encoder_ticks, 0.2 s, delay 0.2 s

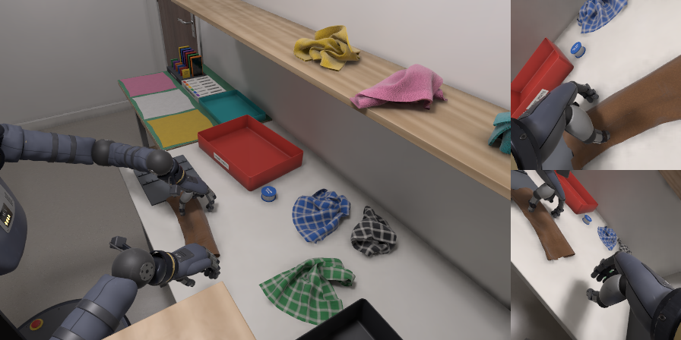R joints 60 79 -59 124 67 -52 22, 504 -289 902, 17 1 -99, 89 43 16, 23, tips 15 28 124, 20 65 125, 4 66 125, -12 66 122, -27 68 110. L joints 60 12 -60 90 31 -95 58, 581 4 821, -11 0 -99, -99 0 11, 71, tips 15 -4 124, 24 -89 125, 6 -89 125, -10 -41 66, -21 -39 60. Torso joints 587. Base. Camera 429 -760 1588, 33 71 -62, 91 -42 1
2731,2947,1381,3453,2816,1459,2297,23,15,28,124,20,65,125,4,66,125,-12,66,122,-27,68,110,2727,2187,1364,3076,2402,966,2709,71,15,-4,124,24,-89,125,6,-89,125,-10,-41,66,-21,-39,60,587,0,0,2048

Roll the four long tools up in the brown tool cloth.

2731,2946,1380,3452,2815,1458,2296,23,15,27,124,21,65,125,4,66,125,-12,66,122,-28,68,110,2727,2186,1365,3075,2402,966,2709,59,15,-10,124,24,-84,125,6,-84,125,-10,-40,66,-21,-39,60,587,0,0,2048
